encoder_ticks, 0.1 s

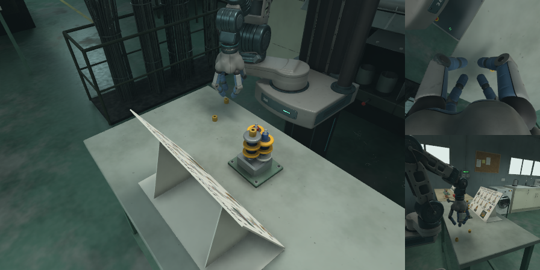R joints 66 -86 -23 147 0 56 29, 305 -86 949, 0 0 -100, 99 -15 0, 38, tips 0 -28 157, 28 0 157, 0 28 157, -28 0 157. Torso joints 574. Base. Camera 894 598 1503, -41 -64 -65, -80 59 -6
2796,1070,1787,3720,2046,2683,2378,38,0,-28,157,28,0,157,0,28,157,-28,0,157,574,0,0,2048

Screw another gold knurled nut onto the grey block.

2924,1023,1848,3733,2045,2609,2125,38,0,-28,157,29,0,157,0,29,157,-29,0,157,575,0,0,2048
